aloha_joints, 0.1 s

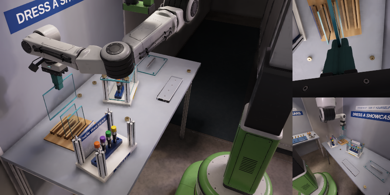R joints -83 77 88 86 -76 -91 87, 743 309 277, 0 1 -100, 100 0 0, 3. Torso joints 568. Base. Camera 37 965 906, 32 -72 -61, -91 -42 1
[-1.440, 1.339, 1.535, 1.499, -1.331, -1.585, 1.521, 0.04, 0.568, 0.000, 0.000, 0.000]

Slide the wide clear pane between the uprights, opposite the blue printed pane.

[-1.550, 1.378, 1.519, 1.616, -1.383, -1.625, 1.535, 0.00, 0.568, 0.000, 0.000, 0.000]
